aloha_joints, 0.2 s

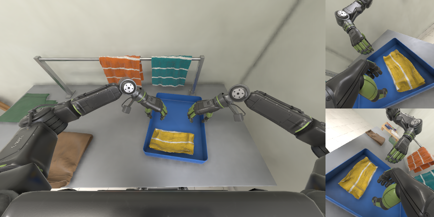R joints 52 60 -61 110 100 -63 -46, 401 -181 161, -1 4 -100, 10 99 4, 43, tips 15 18 125, 21 76 125, 4 76 125, -13 76 122, -28 78 109. L joints 63 36 -72 100 93 -64 -40, 422 34 160, 0 -3 -100, 9 99 -3, 43, tips 15 -18 124, 21 -76 125, 4 -76 125, -13 -77 122, -28 -78 110. Torso joints 469. Base. Head 0 52. Camera 98 -1 651, 61 0 -79, 0 -100 0
[1.102, 0.620, -1.250, 1.747, 1.621, -1.119, -0.696, 0.44, 0.015, -0.018, 0.124, 0.021, -0.076, 0.125, 0.004, -0.076, 0.125, -0.013, -0.077, 0.122, -0.028, -0.078, 0.110, 0.914, 1.049, -1.058, 1.914, 1.738, -1.100, -0.798, 0.45, 0.015, 0.018, 0.125, 0.021, 0.076, 0.125, 0.004, 0.076, 0.125, -0.013, 0.076, 0.122, -0.028, 0.078, 0.109, 0.469, 0.000, 0.000, 0.000, 0.000, 0.908]

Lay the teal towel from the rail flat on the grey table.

[1.097, 0.648, -1.247, 1.782, 1.571, -1.081, -0.613, 0.39, 0.015, -0.021, 0.124, 0.021, -0.074, 0.125, 0.004, -0.075, 0.125, -0.013, -0.075, 0.122, -0.028, -0.077, 0.110, 0.911, 1.058, -1.054, 1.923, 1.705, -1.065, -0.743, 0.41, 0.015, 0.020, 0.125, 0.021, 0.074, 0.125, 0.004, 0.074, 0.125, -0.013, 0.074, 0.122, -0.028, 0.077, 0.109, 0.469, 0.000, 0.000, 0.000, 0.001, 0.909]
